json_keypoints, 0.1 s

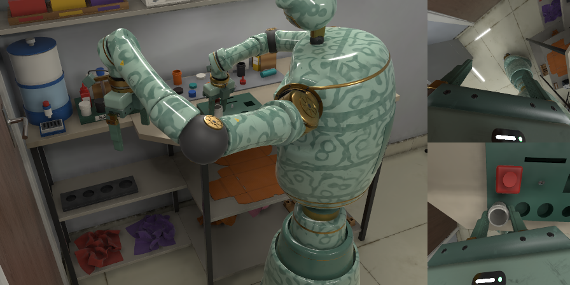R 441 -167 70, 12 -8 -99, -50 -87 1, 42. L 413 410 324, 0 0 -100, 0 -100 0, 110. Base. Camera -135 1150 889, 34 -76 -56, -92 -39 -3
{"right": {"points": [426.5, -157.8, 189.0, 456.2, -140.5, 69.9, 425.3, -194.2, 70.5]}, "left": {"points": [412.7, 410.4, 443.8, 412.6, 345.3, 323.9, 412.5, 475.3, 323.8]}, "base": [0.0, 0.0, 0.000]}

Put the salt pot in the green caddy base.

{"right": {"points": [424.0, -156.8, 188.2, 454.6, -141.1, 69.4, 424.7, -193.2, 70.0]}, "left": {"points": [412.7, 410.3, 443.8, 412.7, 345.2, 323.9, 412.6, 475.2, 323.8]}}
